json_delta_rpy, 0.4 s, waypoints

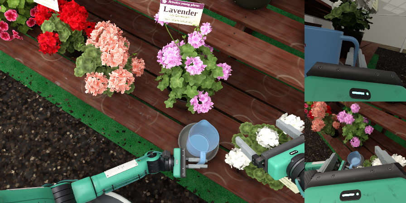R 613 -249 746, 48 64 -60, 81 -58 3, 110. L 563 -197 370, 47 -86 18, -88 -48 -1, 10. Camera 317 -102 1348, 34 21 -92, 53 -85 0

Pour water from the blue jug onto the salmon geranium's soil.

{"right": {"position": {"x": 0.0, "y": 0.1, "z": 0.0}, "rotation": {"roll": -0.1, "pitch": -0.1, "yaw": 0.0}}, "left": {"position": {"x": -8.9, "y": -1.2, "z": 22.6}, "rotation": {"roll": -0.4, "pitch": 0.0, "yaw": -1.0}, "grip": 0.00}}
